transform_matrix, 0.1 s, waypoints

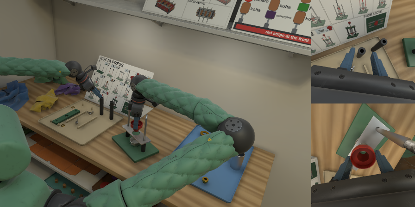R 637 -295 144, 0 0 -100, -100 -6 0, 58. L 862 -26 147, 34 -55 -77, -85 -53 0, 40. Base. Camera -399 -463 843, 87 7 -48, 14 -98 11
right matrix: 0.064 -0.998 0.000 0.637 -0.998 -0.064 0.002 -0.295 -0.002 0.000 -1.000 0.144; gripper: 0.058
left matrix: 0.406 -0.848 0.340 0.862 -0.650 -0.529 -0.545 -0.026 0.642 0.000 -0.766 0.147; gripper: 0.040
base: 0.000 0.000 0.000

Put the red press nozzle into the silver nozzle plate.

right matrix: 0.073 -0.997 -0.002 0.637 -0.997 -0.073 0.003 -0.295 -0.003 0.001 -1.000 0.136; gripper: 0.052
left matrix: 0.406 -0.848 0.340 0.862 -0.650 -0.529 -0.545 -0.027 0.643 0.000 -0.766 0.147
